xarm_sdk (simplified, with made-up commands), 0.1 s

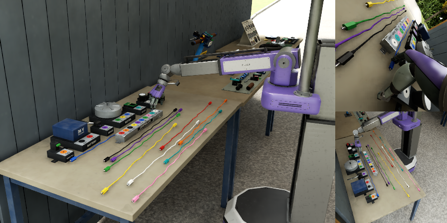R 767 6 20, 16 -11 -98, 20 98 -8, 93, tips 15 -10 122, 24 103 119, 6 105 123, -9 31 78, -18 32 71. Base. Camera 109 1980 805, 27 -89 -37, -96 -29 1
arm.set_servo_cartesian([767.4, 5.9, 20.3, -175.4, 10.0, 169.5])
arm.set_gripper_position(850)
arm.move_thumb(15.0, -9.9, 122.0)
arm.move_index(23.8, 103.5, 118.8)
arm.move_middle(6.4, 104.9, 123.1)
arm.move_ring(-8.6, 31.2, 78.4)
arm.move_little(-18.2, 32.3, 70.7)
base.move(0.0, 0.0, 0.0)

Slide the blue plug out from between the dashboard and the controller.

arm.set_servo_cartesian([752.4, -19.4, 20.2, -175.2, 9.9, 169.5])
arm.move_thumb(14.8, -9.7, 122.0)
arm.move_index(23.8, 103.5, 119.0)
arm.move_middle(6.7, 104.8, 123.1)
arm.move_ring(-8.6, 31.1, 77.7)
arm.move_little(-17.7, 32.5, 70.7)
base.move(-0.1, -0.2, 0.0)
